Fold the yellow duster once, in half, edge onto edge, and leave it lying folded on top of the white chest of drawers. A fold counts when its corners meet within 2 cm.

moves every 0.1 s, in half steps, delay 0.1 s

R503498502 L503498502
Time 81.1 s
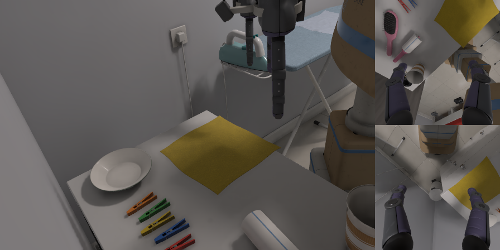C534 R537581452500600500484500401126t500426646i500574647e568500497 L533562363500600500516500599126t500575646i500426647e578486330

hold
L502496497502496501500
L500494490503492502500
L498492483508488503500e515506484
L496490476512482504500e523508477
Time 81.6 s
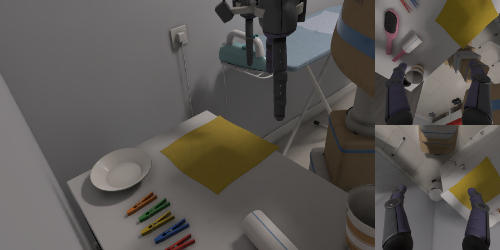C534 R537581452500600500484500401126t500426646i500574647e568500496 L532561361499600502512498599126t500575646i500426647e578487329

L496490469516476505500e528514468
L496494463519472505500e531520461
L495498458522470505500e533528458
L495500455526468505500e536536455
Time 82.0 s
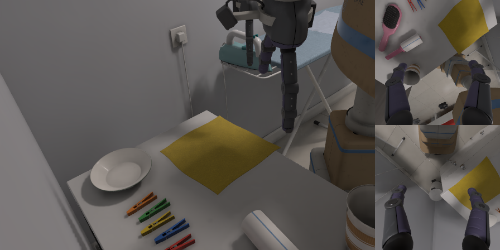C534 R537581452500600500484500401126t500426646i500574647e568500496 L531560354494599515494485599126t500575646i500426647e585490322

L495506458529466505500e538546451
L495512461533466503500e536554452
L494522465537468501500e531564451
L490530474541468499500e524574453
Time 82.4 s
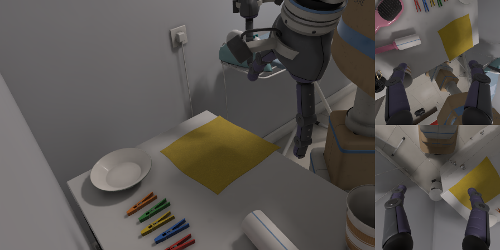C534 R537581452500600500484500401126t500426646i500574647e568500497 L529562345485592535472462588126t500575646i500426647e594499311

L487540487544470496500e516584457
L483548502545476495500e502588466
L479552519546482493500e492594471
L475556539543486491500e476594481
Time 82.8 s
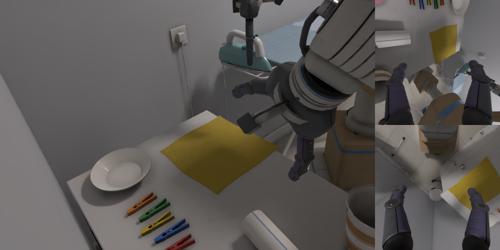C534 R537581451500600500484500401126t500426646i500574647e568500497 L525572344478576561455437563126t500575646i500426647e598517302

L470554558540492488500e459588493
L468552576537500489500e443586504
L466546591531506486500e433574513
L467540604526510487500e420560524
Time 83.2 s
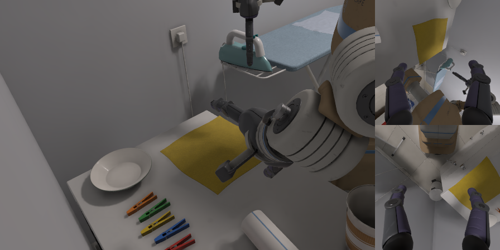C534 R537581452500600500484500401126t500426646i500574647e568500497 L517583357482557580447426541126t500575646i500426647e590536300

L469532613518514486500e413544536
L475528613510516487500e412528543
L478518605502518491500e415508550
L480514599495520493500e413488556
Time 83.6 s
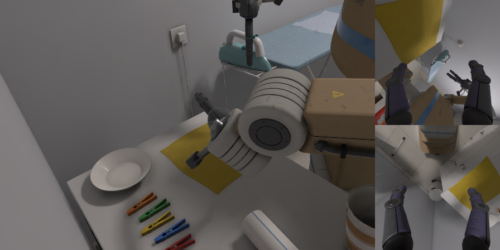C534 R537581452500600500484500401126t500426646i500574647e568500497 L510590380497548588444427538126t500575646i500426647e572546307

L484512584487518497500e424472557
L484508572482516501500e431458558
L482504555478514503500e440452562
L479500537475512506500e448446559
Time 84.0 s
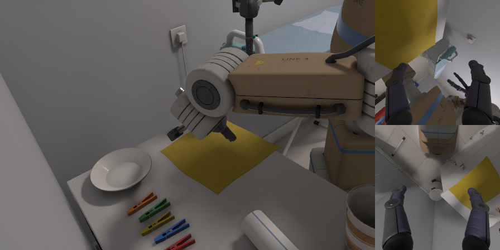C534 R537581452500600500484500401126t500426646i500574647e568500497 L506593397510556582449432553126t500575646i500426647e556541318

L474496523471510510500e458438559
L473492509470506512500e471436553
L470486499470502512500e479438549
L469480491473500512500e485444544
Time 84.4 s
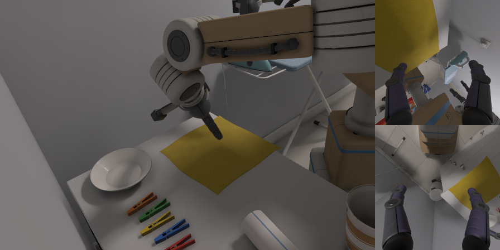C534 R537581452500600500484500401126t500426646i500574647e568500496 L500593401510573568457442569126t500575646i500426647e547528330

L468478485474500513500e491446541
L471478482479498514500e496452538
L475476483481498511500e499460530
L481478485484498510500e500470526
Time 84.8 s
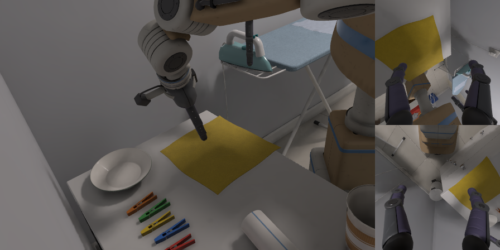C534 R537581452500600500484500401126t500426646i500574647e568500496 L492589397503584555461451578126t500575646i500426647e545516338

L486480489488498509500e499476520
L493488492493498505500
hold
L503498500
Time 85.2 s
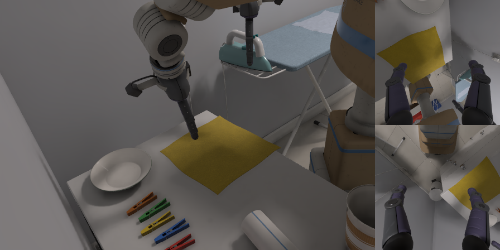C534 R537581452500600500484500401126t500426646i500574647e568500496 L489586394498587549462454581126t500575646i500426647e546510341

hold
L503496502
Rt500501500i500499500 Lt500499500i500501500
R503498502498504499500t500512500i500488500 L502498504497500500500t500488500i500512500
R500498500497510498500 L502500504496498502500
R496498499497518495500t500511499i500489499 L502504507493496502500t500489500i500511500
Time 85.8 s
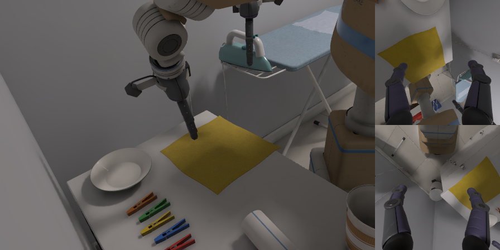C534 R537581452500600500483500401125t500429647i500570647e568500497 L489586394498588548462455581125t500571646i500429647e546510341

R494498498495524491500t500507499i500490499 L501504508492496504500t500493500i500511500e493508509
R491500498493530489500t500506500i500489500 L498506509491496505500t500494500i500511500
R488502499493534489500t500505500i500488500 L498508509491494505500t500495500i500511500
R490502497493534489500t500506500i500488500e493514492 L499506512488494506500t500494500i500511500
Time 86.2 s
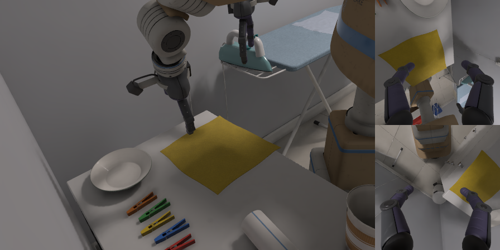C534 R535581451506600496467498406096t500442646i500555646e567503496 L488588395495590543461458582097t500558647i500445647e545511343

R491502495493534489500t500507500i500488500e497508495 L499508512488494506500t500493500i500511500e491508518
R490504497491534488500t500508500i500488500e494510498 L499508512488494506500t500492500i500511500e488512518
R490504497491534488500t500508500i500488500e492516501 L498508509489494504500t500492500i500511500e488510518
R490504497491534488500t500508500i500488500 L498508509488494506500t500492500i500512500e490504523
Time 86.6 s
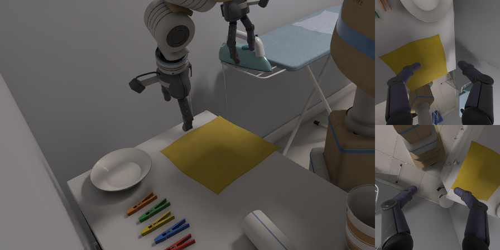C534 R532582449513598488444497417074t500450646i500541647e565505495 L487590397489593535459464584076t500550646i500458647e544511345

R490504497493534489500t500508500i500489500 L497508510488494506500t500492500i500512500e491506521
R491506498492534491500t500508500i500495500 L499508512489494507500t500493500i500505500
R491506498490534490500t500511500i500495500 L498508509489494504500t500489500i500506500
R491506498489534491500t500512500 L499508512489494504500t500488500
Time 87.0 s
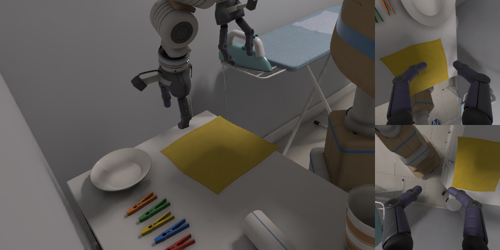C534 R529583448517596479424499435052t500460646i500529647e563509497 L485593398484595527456469584054t500540647i500470647e542512349

R491508498488534496500t500501500 L499508512488494506500t500495499i500502499
R492508497487534497500t500503499i500492498 L500508510488494506500t500497499i500508498
R494510498487534497500t500504500i500499500 L498508509489494507500i500501500
R492512497487534497500t500505499i500496499 L498508509489494507500t500495499i500505499
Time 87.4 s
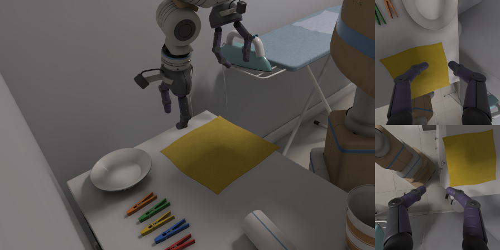C534 R526585446514593467410498456041t500467646i500525646e560515505 L484595400480596518453475585041t500531646i500474646e540512354

R492512497484534498500t500505499i500496499 L498508509489494504500t500494499i500504499
R491512498484534498500t500501500i500503500 L498508509489494504500i500505499
R491514498486534499500i500504501 L499510512488494506500t500500501i500496501
R492514497487534497500t500500501i500505501 L497508510488494506500
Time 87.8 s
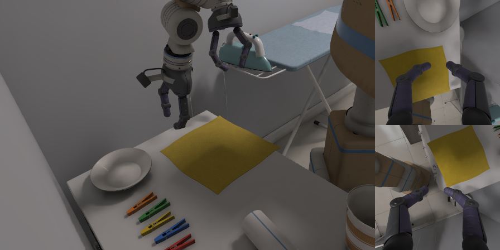C534 R523588445507589454402497480031t500474645i500521645e557523516 L483598401476597509450480584030t500525645i500479645e539512360

R492514497485534496500 L498508509488494506500
R491516495484534498500 L498508509489494507500
R491516495486534499500 L500508510489494507500
R494516495487534500500 L498508509489494504500e492520539
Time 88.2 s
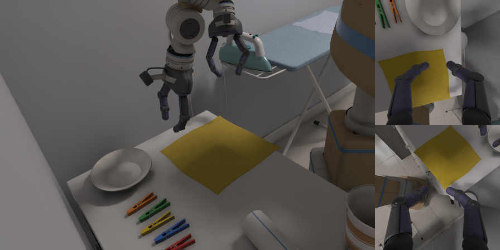C534 R520592444496583445400499506036t500473646i500526646e557533525 L481600403472596500448485584036t500527646i500474646e538513367

R495518493488534506500e506560525 L498510509489494504500e492524539
R493518492488534509500e507594513 L498510509488494506500e492524542
R492520494488534509500e514622496 L498510509488494506500e496520548
R492522494488534509500e523632480 L498510509488494506500
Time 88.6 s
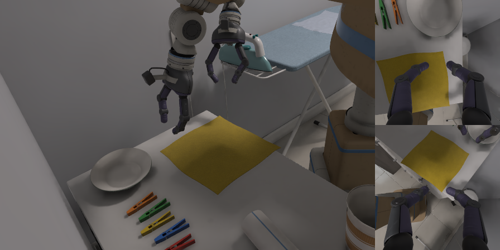C534 R518596442479578441405498531036t500474646i500526646e559546530 L480603404469595491444490582036t500527646i500474647e537516374

R492522494488534509500e532624469 L497508508489494507500
R492522494488536509500e537610466 L497508508489494507500
R492524494488536509500e540588473 L498510506489492504500
R492524491488534509500e540574478 L498510509489494504500
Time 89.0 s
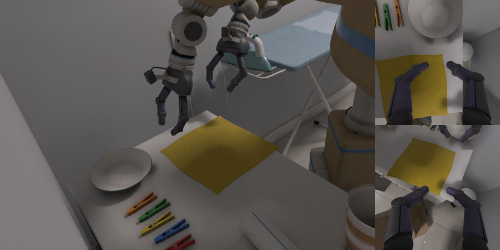C534 R515601441460571442416497554036t500474646i500526646e565572525 L479605406466592481441494580036t500527646i500474647e537519383

R490524490488534509500e545572479 L498508509488494506500
R493524492488532509500e549568480 L499508507488494506500
R495520493491528508500e548560482 L498506506491496505500
R497512495495522506500e538542487 L501504506495496503500
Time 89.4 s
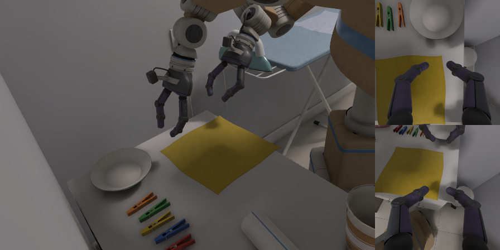C534 R512607439443564448432499573036t500474646i500526646e574587520 L478608408464589472437499578036t500527646i500474647e538524392

R498508496496516505500e526526493 L502502501496498502500
R501504498498508503500e516514500 L503500500498498503500
R503502500 L503500500499500502500
hold
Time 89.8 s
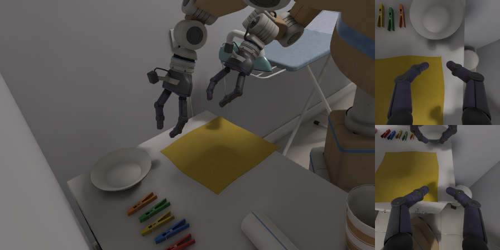C534 R511609439436561453441500581036t500474646i500526646e580594518 L477609408463587468436500576036t500527646i500474647e539526396

hold
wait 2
L504496498
R504494498 L507494498
R504492498 L508494496
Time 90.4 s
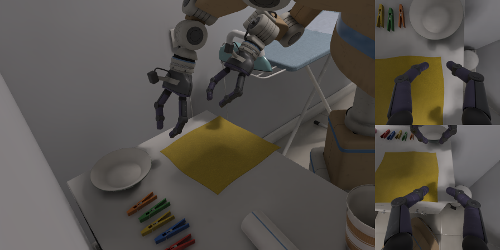C534 R511609439435560453441500581036t500474646i500526646e581594518 L477609408463587468436501577036t500527646i500474647e539526397

hold
hold
hold
R505506497 L504504495
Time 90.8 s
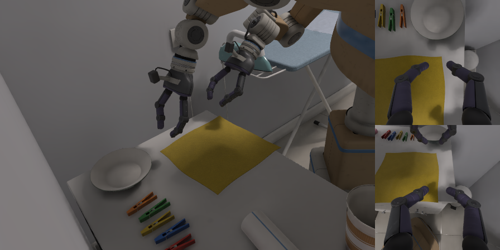C534 R511609439435560453441500581036t500474646i500526646e581594518 L477609408463587468436501577036t500527646i500474647e539526396

R507514491500502500500e512512497 L506512492
R512522484e518518494 L507520488
R515528481e514512498 L508526483
R512528482 L506526482
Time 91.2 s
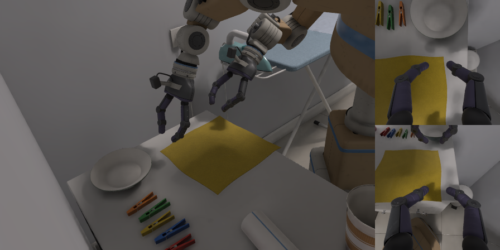C534 R513613436435560453442500581036t500474646i500526646e583596517 L478612406463587468436501577036t500527646i500474647e538527394

R511524483 L506522487500502500500
R510518487 L506516489
R509512492499502502500 L506510492
R507512495 L505510497
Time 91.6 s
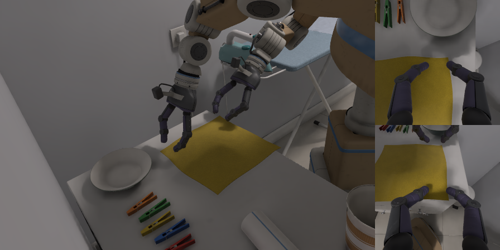C534 R514618433435560454442500581036t500474646i500526646e584597517 L478617404463587469436501577036t500527646i500474647e537529392

R504512498 L504512498
R502512501 L503512500
R502510501 L503510500
R503508500 L503508500
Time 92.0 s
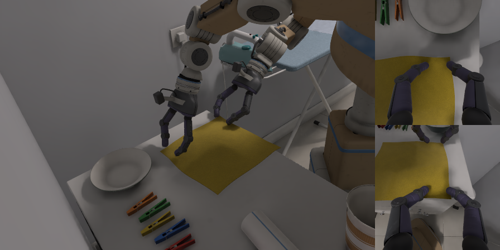C534 R514621433434560454442500582036t500474646i500526646e584597518 L479620403463587469436501577036t500527646i500474647e536531392

R503506500 L503504500
R503504500
L504498498
hold
Rt500499500
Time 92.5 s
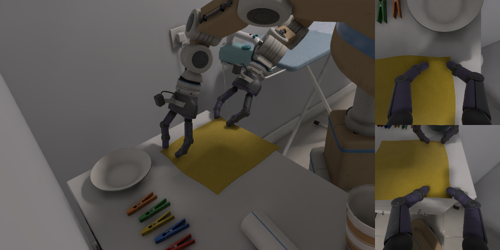C534 R515622433434559454442500582036t500474646i500526646e585597519 L479621403463587469437501577036t500527646i500474647e536532392

L503498500
R502504501 L503502500
R502508501i500500501 L503504500
hold
Rt500499501 L504504498
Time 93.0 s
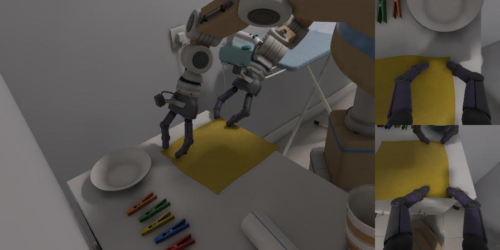C534 R514622433434559453442500582036t500473646i500526646e585597519 L479622403462587469436500577036t500526646i500474646e536532392

R503508500
Ri500501501
Rt500505500i500495500 Lt500496500i500505500
hold
Rt500506500 Lt500495500
Rt500506500i500494500 Lt500495500i500505500
Rt500506500 Lt500495500i500505500
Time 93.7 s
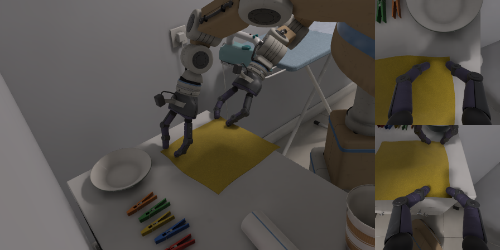C534 R515622433434559453442500582033t500476647i500525647e585597519 L478622404462587469436500577031t500525646i500478646e536533392

Rt500507499i500494499 Lt500495500i500505500
Rt500507499i500493499 Lt500494500i500505500
Rt500507499 Li500505500
Rt500507499i500495500 Lt500494499i500505500
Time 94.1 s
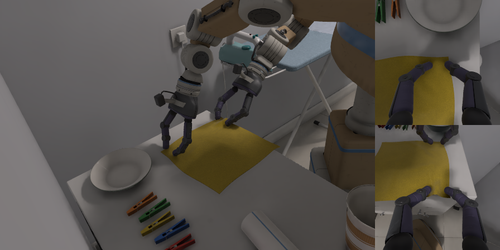C534 R515622432434559453442501582025t500480647i500521647e585597519 L478622404462587469437500577023t500523647i500483646e536532392

Ri500495500 Lt500493499i500505500
Rt500507499i500495500 Li500505500
R499510504504500498500i500495500 Lt500494500i500505500
Rt500507499i500495500 Lt500495500i500505500
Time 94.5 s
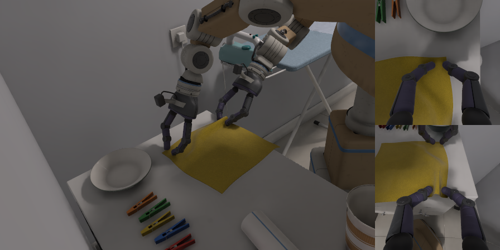C534 R515622432434559453442501581016t500482647i500515647e585597519 L478622404462587469437500577013t500518646i500489647e536533392

Rt500507499i500495500 Lt500494500i500505500
R499510504t500507499i500495500 Lt500493499i500505500
Rt500507499i500494500 Lt500493499i500505500
Rt500508499i500494500 Lt500494500i500505500
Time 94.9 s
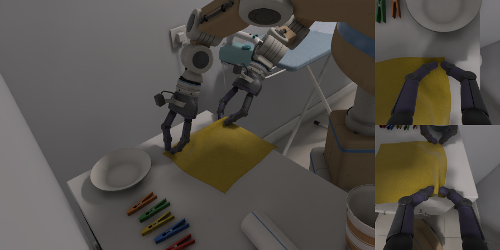C534 R515622432435559452442501581009t500485647i500510647e585597518 L478621404462587469437500577003t500514647i500494647e536533392

Rt500508499i500494500 Lt500495500i500505500
Rt500508499i500494500 Lt500494500
Rt500509498i500494499 Lt500493499
Rt500510498 Lt500492499
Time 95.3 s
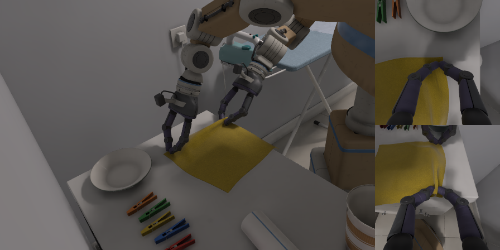C534 R515622432435559452441502581002t500486648i500505648e585597518 L479621404462587469437500577000t500510647i500497648e536533392

Rt500507497i500494497 Lt500491498
Rt500511496i500489495 Lt500494497i500507497
Lt500491496i500511495
Rt500511496
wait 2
L501500498
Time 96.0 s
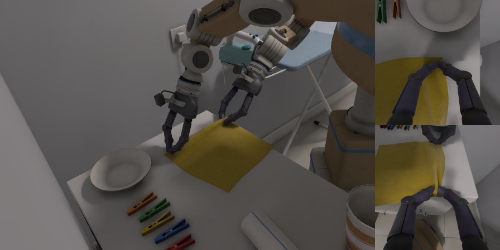C534 R515622432435559452441502581001t500487648i500504648e585597518 L479621404462587469436500577000t500508647i500497648e536533392

L500494503t500492497
L500488503t500499498i500502497
L503484500t500511499i500487499
L507486495t500519499i500477499
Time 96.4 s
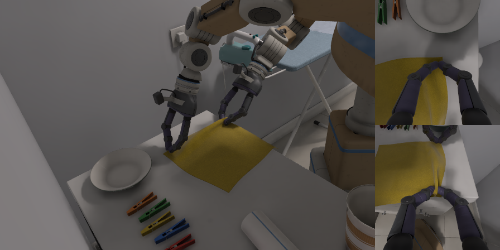C534 R515622432435559452441501581000t500487648i500504648e585597518 L478620404463587469437501577000t500509647i500496648e537532393

L506488492t500518500i500478500
L507492491
L510494490
L510498490
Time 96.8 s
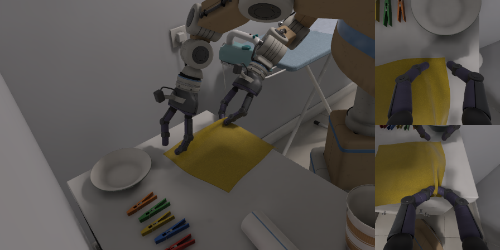C534 R515622432435559452441501581000t500487648i500504648e585597518 L479618402463587469437501577037t500528647i500474647e536530391

L510500490
L507500491
L506498492
L507500495
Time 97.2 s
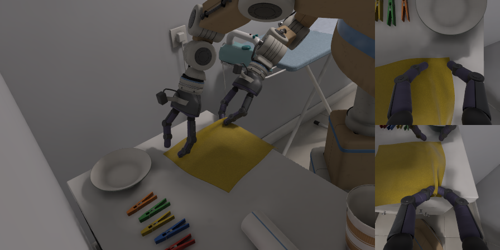C534 R515622432435559452441501581000t500487648i500504648e585597518 L481619400463587469436501577039t500528647i500473647e536529388

L505502497
hold
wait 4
L502498501
L500498503
